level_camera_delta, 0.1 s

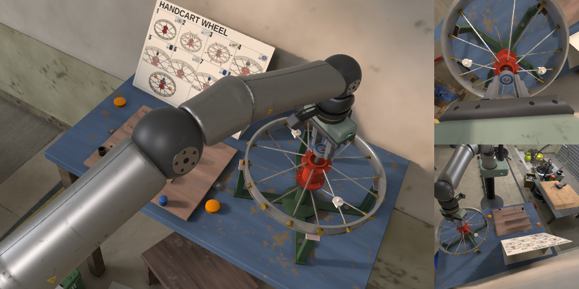R 296 702 627, 15 98 9, -52 0 86, 32. Camera 916, 6 75 66, 100 -9 0

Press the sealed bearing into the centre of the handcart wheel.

R500506500500500500490
